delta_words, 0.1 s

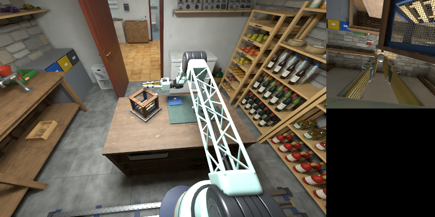R -176 631 910, -100 1 -9, 9 0 -100, 18. Base. Head -5 47. Camera 1707, 0 73 69, 100 0 0

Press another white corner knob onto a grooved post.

R right 1 tipaway 0 close 18 B500500500 E500500
